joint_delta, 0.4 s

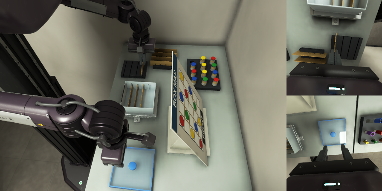R joints -34 -1 1 122 -2 -88 0, 276 -228 142, -1 0 -100, -1 -100 0, 46. L joints -27 8 4 104 -37 -74 -55, 285 242 62, 0 0 -100, -100 1 0, 0. Torso joints 945. Base. Camera 392 -420 708, -11 58 -80, 99 11 -5

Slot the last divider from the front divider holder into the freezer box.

R500500499500500500501500 L514472434566499410555500 B500500500
